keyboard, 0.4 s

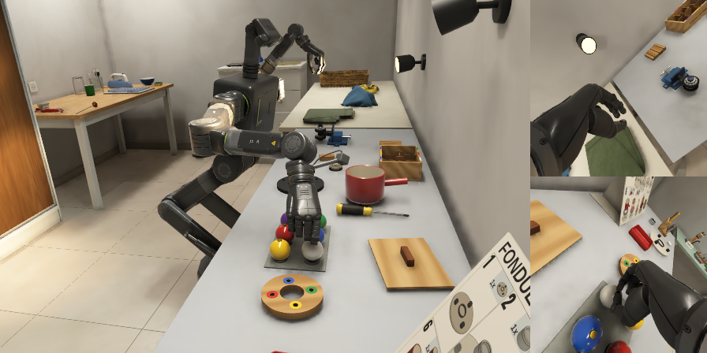R 82 477 816, 0 100 0, 0 0 -100, 0, tips 18 34 106, 19 55 108, 6 44 69, -9 40 61, -21 39 56. L 241 235 2069, 0 100 0, -92 0 39, 8, tips 15 -35 124, 24 -58 126, 6 -58 125, -10 -40 66, -21 -39 60. Base. Camera 1316, -2 35 93, 100 5 0

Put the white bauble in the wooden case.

R> d1 r38 w2 thumb -1 -2 1 index -1 1 1 middle 0 1 -2 ring -1 2 -1 little -1 1 -1 L> x1
